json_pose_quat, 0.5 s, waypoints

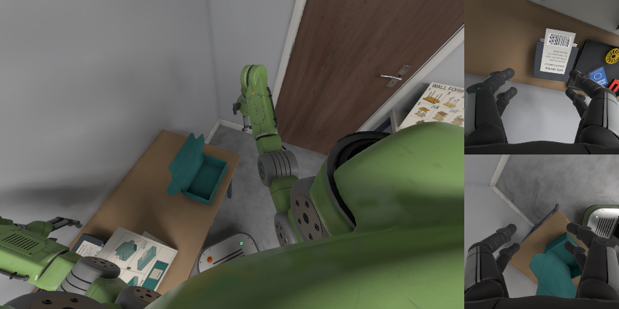R 580 -300 285, 21 0 -98, -98 0 -21, 80, tips 19 -48 147, 18 48 146, -18 48 146, -18 -48 146. L 390 509 191, 0 -1 -100, -83 56 -1, 88, tips 18 53 147, 18 -52 147, -18 -52 147, -18 52 147. Base. Camera 96 -27 862, 48 -22 -85, -41 -91 0
{"right": {"position": [0.580, -0.300, 0.285], "rotation": [0.075, -0.704, 0.702, -0.074], "gripper": 0.080, "thumb": [0.019, -0.048, 0.147], "index": [0.018, 0.048, 0.146], "middle": [-0.018, 0.048, 0.146], "ring": [-0.018, -0.048, 0.146]}, "left": {"position": [0.390, 0.509, 0.191], "rotation": [0.002, 0.468, -0.884, 0.004], "gripper": 0.088, "thumb": [0.018, 0.053, 0.147], "index": [0.018, -0.052, 0.147], "middle": [-0.018, -0.052, 0.147], "ring": [-0.018, 0.052, 0.147]}, "base": [0.000, 0.000, 0.000]}

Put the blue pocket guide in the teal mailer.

{"right": {"position": [0.581, -0.299, 0.285], "thumb": [0.019, -0.047, 0.147]}, "left": {"position": [0.286, 0.653, 0.110], "rotation": [0.003, 0.630, -0.776, 0.003], "gripper": 0.089}}
